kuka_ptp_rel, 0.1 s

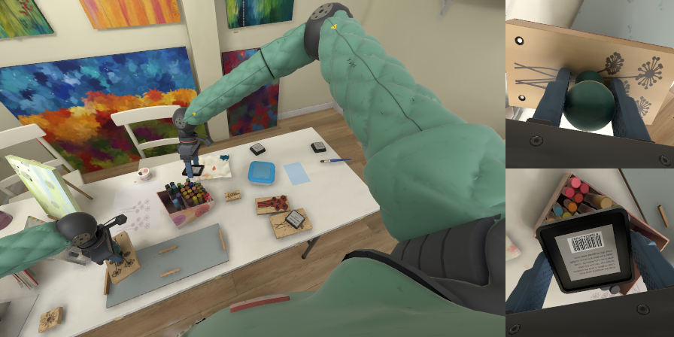R joints 100 20 -125 96 -61 57 -8, 705 22 224, -29 13 -95, -88 35 32, 75. L joints 65 70 -101 128 60 -69 -10, 506 344 122, 0 0 -100, -96 -28 0, 38. Torso joints 817. Base. Camera 137 -22 832, 61 -23 -76, -35 -94 1

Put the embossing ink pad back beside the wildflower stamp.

R: PTP_REL {A1 0.43, A2 1.88, A3 -0.76, A4 2.63, A5 -2.98, A6 -0.31, A7 -1.24}
R: GRIP(64.9)
L: PTP_REL {A1 -0.54, A2 0.20, A3 -0.77, A4 0.39, A5 -1.25, A6 0.65, A7 -3.23}
L: GRIP(0.0)
